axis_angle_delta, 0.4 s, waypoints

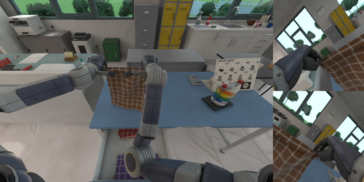R 626 -50 1167, 63 1 -78, 78 0 63, 0, tips 16 51 120, 28 54 125, 4 57 126, -12 51 122, -28 53 109. L 625 188 1168, 63 0 -78, -78 0 -63, 0, tips 17 -47 122, 21 -58 126, 4 -51 123, -13 -49 122, -27 -51 110. Base. Head 0 44. Camera 116 2 1476, 72 0 -70, 0 -100 0

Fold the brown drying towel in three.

right position: 2.9 -3.7 7.3; rotation: -0.04 -1.00 0.00 5.5; thumb: 0.4 2.2 -1.4; index: -0.8 -1.7 -0.9; middle: 0.1 -1.2 -0.6; ring: 0.0 -0.1 0.0; little: 0.0 0.0 0.0
left position: 2.8 -3.7 7.3; rotation: -0.01 -1.00 0.00 5.3; thumb: 0.3 -2.8 -1.7; index: -0.2 2.4 -1.1; middle: 0.1 0.5 -0.2; ring: 0.0 0.0 0.0; little: 0.0 -0.1 0.0
base: 0.0 0.0 0.0
